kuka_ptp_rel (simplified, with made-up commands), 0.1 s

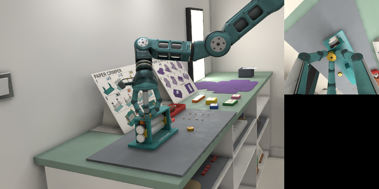R joints 4 44 53 40 -99 92, 607 37 998, 0 0 -100, 0 -100 0, 26, tips 0 -22 151, 18 10 152, -18 11 151. Torso joints 812. Base. Camera 560 1089 1277, 6 -98 -19, -100 -4 -7

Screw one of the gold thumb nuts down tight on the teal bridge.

PTP_REL {A1 -0.01, A2 0.69, A3 -1.35, A4 -0.31, A5 -0.70, A6 -2.15}
GRIP(26.7)
SET_thumb({thumb_x 0.0, thumb_y -1.1, thumb_z 0.0})
SET_index({index_x -2.2, index_y -1.1, index_z -1.1})
SET_middle({middle_x 3.0, middle_y -1.0, middle_z -1.0})
